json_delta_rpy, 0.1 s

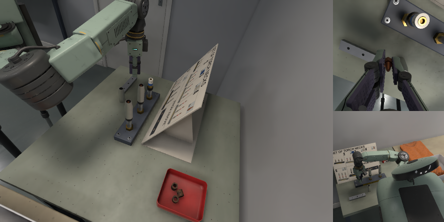R 535 286 134, -1 1 -100, 60 -80 -1, 10. Base. Camera 899 -192 526, -26 65 -71, 86 49 14

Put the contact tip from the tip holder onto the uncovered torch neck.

{"arm": {"position": {"x": 14.9, "y": 0.8, "z": 13.7}, "rotation": {"roll": 0.2, "pitch": -0.4, "yaw": 0.5}, "grip": 0.00}}
